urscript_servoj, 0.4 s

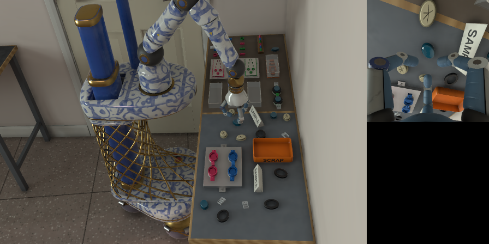R joints 21 30 1 123 -1 26 -6, 413 -129 806, -1 0 -100, 97 -22 0, 39, tips 0 -28 133, 23 14 132, -24 14 133. Torso joints 500. Base. Camera 453 -1505 2035, -14 73 -67, 99 10 -11
servoj([0.3614, 0.5305, 0.0152, 2.1551, -0.0231, 0.4607, -0.1023])
rq_move(185)
set_thumb([0.000, -0.028, 0.133])
set_index([0.023, 0.014, 0.132])
set_middle([-0.024, 0.014, 0.133])
set_torso([0.500])
set_base([0.000, 0.000, 0.0000])

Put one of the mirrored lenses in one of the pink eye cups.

servoj([0.3525, 0.5388, 0.0127, 2.1595, -0.0207, 0.4482, -0.0888])
set_index([0.024, 0.014, 0.132])
set_middle([-0.024, 0.013, 0.133])
set_base([0.000, 0.000, 0.0001])
